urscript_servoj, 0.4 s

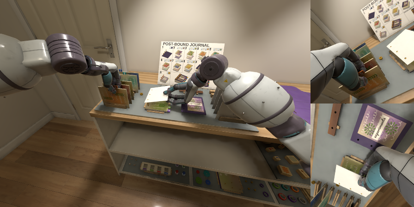R joints 98 33 -51 106 -102 83 -19, 773 47 87, 20 93 -32, 2 -33 -94, 0, tips 21 49 153, 29 67 154, 6 67 154. L joints 142 73 -98 127 56 -65 63, 715 301 129, 20 -1 -98, -98 0 -20, 12, tips 21 -41 153, 30 -74 154, 6 -74 154. Torso joints 271. Base. Camera 265 16 413, 78 15 -61, 18 -98 0
servoj([1.7149, 0.5735, -0.8965, 1.8478, -1.7773, 1.4406, -0.3336]) # right
rq_move(255) # right
set_thumb([0.021, 0.049, 0.153]) # right
set_index([0.029, 0.067, 0.154]) # right
set_middle([0.006, 0.067, 0.154]) # right
servoj([2.4765, 1.2772, -1.7132, 2.2216, 0.9739, -1.1385, 1.0934]) # left
rq_move(228) # left
set_thumb([0.021, -0.041, 0.153]) # left
set_index([0.030, -0.074, 0.154]) # left
set_middle([0.006, -0.074, 0.154]) # left
set_torso([0.271])
set_base([0.000, 0.000, 0.0000])

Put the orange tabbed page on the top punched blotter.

servoj([1.7069, 0.5746, -0.8997, 1.8491, -1.7839, 1.4338, -0.3359]) # right
set_thumb([0.022, 0.060, 0.149]) # right
set_index([0.029, 0.060, 0.151]) # right
set_middle([0.006, 0.062, 0.152]) # right
servoj([2.4729, 1.2732, -1.7143, 2.2209, 0.9676, -1.1425, 1.0933]) # left
